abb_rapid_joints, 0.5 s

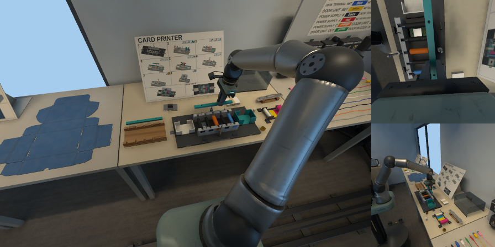R joints 53 39 47 94 -22 61 -91, 551 -153 129, 0 15 -99, 100 0 0, 15. Torso joints 445. Base. Head -11 50. Camera 8 135 672, 62 -13 -77, -20 -98 0
MoveAbsJ [52.8,39.0,47.3,94.2,-21.8,60.7,-91.0], vmax, fine, tool0;
g_MoveTo 14.7;
Set_torso [445.5];
Set_base [0.0,0.0,0.0];
Set_head [-11.5,50.4];

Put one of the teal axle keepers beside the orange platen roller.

MoveAbsJ [52.5,40.6,45.9,95.2,-23.1,58.2,-91.0], vmax, fine, tool0;
g_MoveTo 0.0;
Set_base [0.0,-0.1,0.0];
